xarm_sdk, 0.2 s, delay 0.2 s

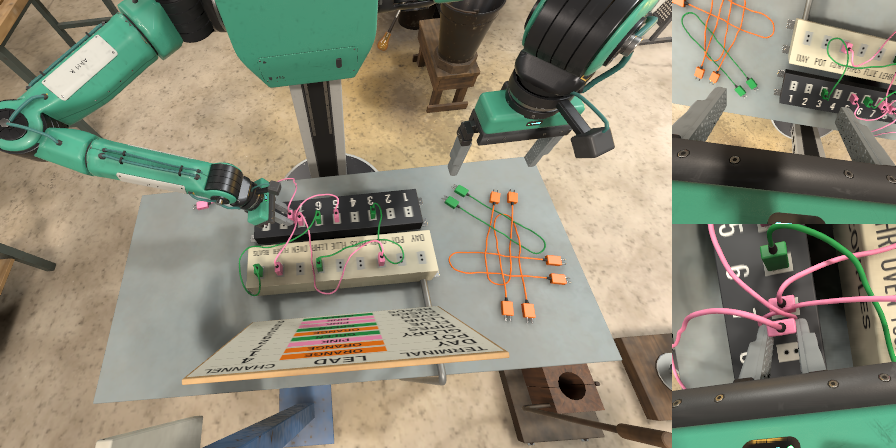R 416 -107 80, 1 50 -87, 100 -2 0, 24. L 545 278 416, 0 0 -100, 0 -100 0, 110. Camera 818 36 818, -44 -2 -90, 9 99 -7
right.set_servo_cartesian([415.6, -107.3, 80.3, 180.0, -30.0, 88.9])
right.set_gripper_position(184)
left.set_servo_cartesian([544.7, 278.0, 416.0, 180.0, 0.1, 0.0])
left.set_gripper_position(850)

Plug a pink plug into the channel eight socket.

right.set_servo_cartesian([417.4, -130.4, 82.3, 180.0, -30.0, 88.9])
right.set_gripper_position(0)
left.set_servo_cartesian([544.4, 277.5, 416.3, 180.0, 0.1, 0.0])
